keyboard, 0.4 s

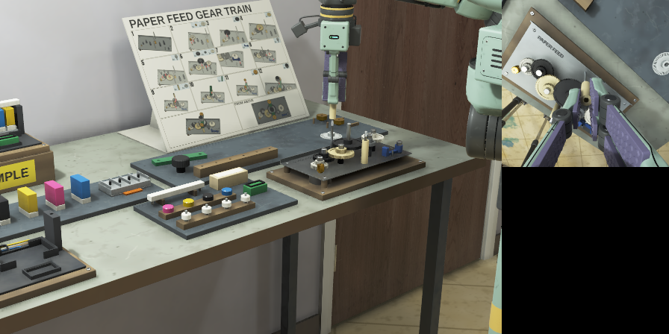R 166 421 1592, 0 100 0, 18 0 98, 10. Base. Camera 570, 0 34 94, 100 -1 0

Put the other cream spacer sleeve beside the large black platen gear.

> f4 s1 x10
